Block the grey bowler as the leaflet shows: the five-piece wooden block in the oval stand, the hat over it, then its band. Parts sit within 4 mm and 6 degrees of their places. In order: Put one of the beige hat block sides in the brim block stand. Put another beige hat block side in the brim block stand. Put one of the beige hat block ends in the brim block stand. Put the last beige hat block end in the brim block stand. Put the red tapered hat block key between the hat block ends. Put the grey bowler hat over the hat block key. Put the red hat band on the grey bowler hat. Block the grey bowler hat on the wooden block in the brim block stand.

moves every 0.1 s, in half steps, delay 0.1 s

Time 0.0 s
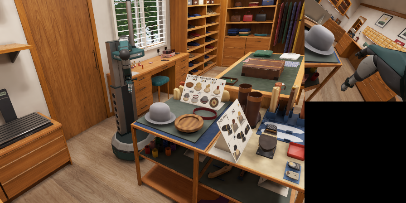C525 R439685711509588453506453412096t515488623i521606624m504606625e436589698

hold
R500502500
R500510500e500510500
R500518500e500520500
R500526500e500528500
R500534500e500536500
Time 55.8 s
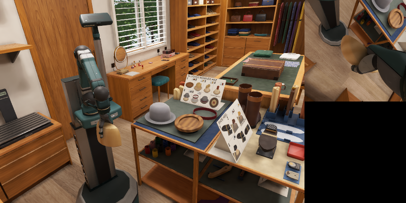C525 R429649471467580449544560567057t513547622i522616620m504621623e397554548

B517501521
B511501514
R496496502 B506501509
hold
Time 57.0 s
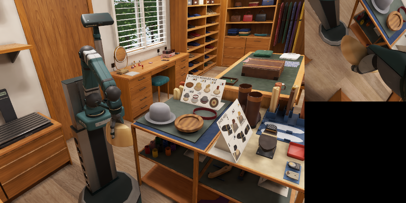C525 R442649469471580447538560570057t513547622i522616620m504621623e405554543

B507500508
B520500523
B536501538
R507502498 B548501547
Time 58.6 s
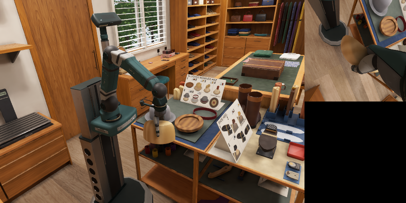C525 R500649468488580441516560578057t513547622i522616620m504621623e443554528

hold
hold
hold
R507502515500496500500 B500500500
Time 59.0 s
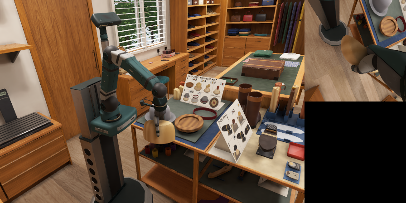C525 R501649468489580441516560578057t513547622i522616620m504621623e443554528

R519506532500492500500
R530510553500488500500
R540514568500484500500
R547518581500480500500
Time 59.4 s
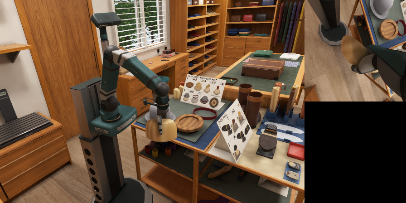C525 R506651476493580440510560579057t513547622i522616620m504621623e444553530

R552520588501478501500
R553520589501478501500
R553520589500478500500
R553522589500478500500
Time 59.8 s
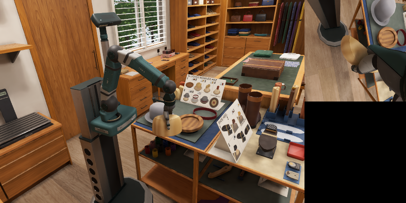C525 R517655495502580440498560580057t513547622i522616620m504621623e448554533

R553522589500478500500
R555520590501478499500
R555520590501476499500
R553520589500476500500
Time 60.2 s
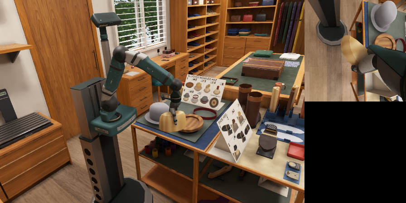C525 R529660514512580441485560578057t513547622i522616620m504621623e455556537

R553522589500478500500
R555522590500478500500
R555520590501478499500
R553520589501476499500
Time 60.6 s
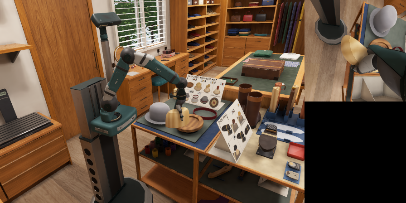C525 R541665533521580444472560575057t513547622i522616620m504621623e464560543

R553520589500476500500
R553520589500478500500
R553522589501478499500
R555522588501478499500
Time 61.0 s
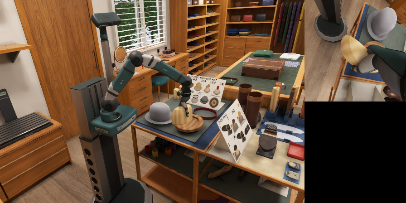C525 R553669552529580448460560569057t513547622i522616620m504621623e474566550

R555520588501478499500
R555520588501476499500
R553520589500476500500
R553520589500478500500
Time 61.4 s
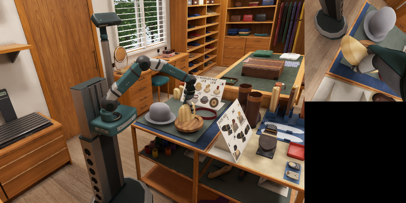C525 R566674571538580453449560562057t513547622i522616620m504621623e484576559

R555522588501478499500
R553524586501478499500
R549530579501478499500
R535548556501484499500
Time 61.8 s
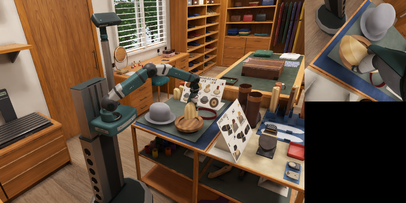C525 R578679590545580460440560553057t513547622i522616620m504621623e493591568

R519564529501492499500
R507556510
R501538501
R499518499
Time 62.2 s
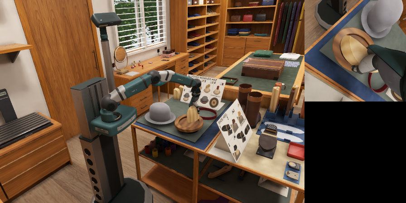C525 R582691596547580462438560550057t513547622i522616620m504621623e498604573

hold
hold
hold
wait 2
R496508502500498503500
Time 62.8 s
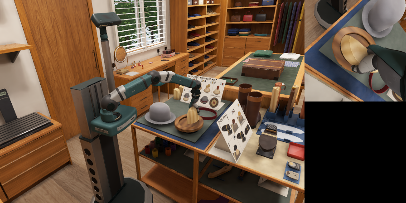C525 R582693596547580463438560550057t513547622i522616620m504621623e499605573

R493518504500496503500
R494524506
R497524503
R499524499
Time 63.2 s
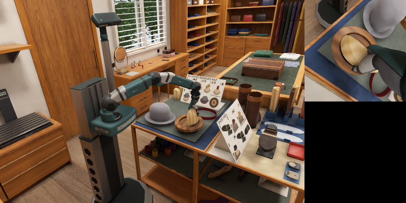C525 R581697597547580463436560549057t513547622i522616620m504621623e499607574

R501522499
R503516497
R504510496
hold
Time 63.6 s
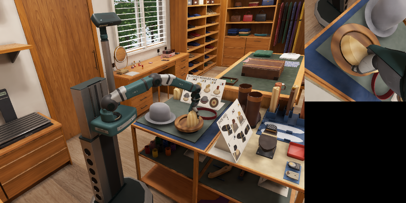C525 R581702596547580463436560549057t513547622i522616620m504621623e500610574

R500500497
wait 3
Rt500497501m500498500
Rt502480504
Rt507477504m500497500
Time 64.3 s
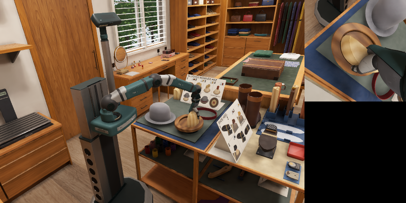C525 R582702596547580463436560549057t513546622i522616620m504621623e500611574

Rt509475503m500499500
Rt507475500m500501500
R503502497t496478499
Rt491480497
